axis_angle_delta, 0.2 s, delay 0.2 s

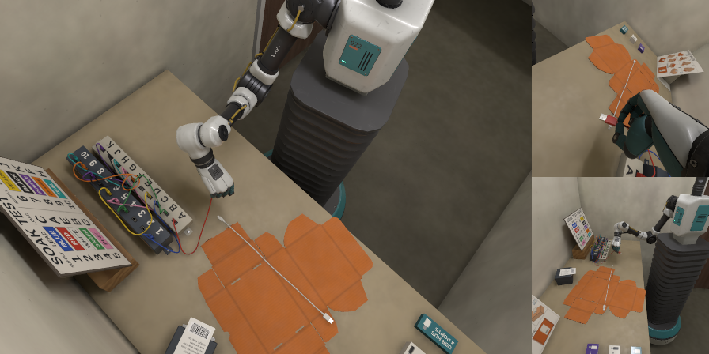R 443 -199 943, 6 -2 -100, 28 96 0, 0, tips 18 38 106, 19 52 108, 7 45 65, -10 42 58, -22 41 53. Base. Camera 819 22 2041, -40 -10 -91, -46 88 11

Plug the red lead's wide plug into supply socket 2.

position: 6.5 -4.0 3.6; rotation: -0.25 -0.94 0.21 19.0; thumb: 0.0 0.4 -0.2; index: 0.0 -0.3 -0.2; middle: 0.0 0.0 0.0; ring: 0.0 0.0 0.0; little: 0.0 0.0 0.0
base: 0.0 0.0 0.0
